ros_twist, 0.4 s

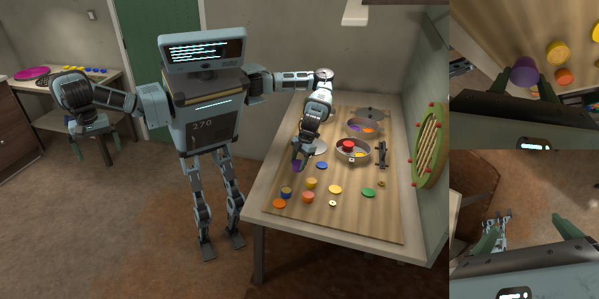R 379 -484 428, 0 0 -100, 0 -100 0, 110. L 408 289 106, 2 -26 -97, 100 6 1, 55. Base. Camera 1280 -378 973, -76 28 -58, 39 92 -7

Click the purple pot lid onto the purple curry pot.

right_twist: {linear: {x: 0.000, y: 0.000, z: 0.000}, angular: {x: 0.00, y: 0.00, z: 0.00}}
right_gripper: {position: 0.110}
left_twist: {linear: {x: -0.001, y: 0.025, z: 0.015}, angular: {x: 0.00, y: 0.00, z: 0.00}}
left_gripper: {position: 0.045}
cmd_vel: {linear: {x: 0.000, y: 0.000}, angular: {z: 0.000}}
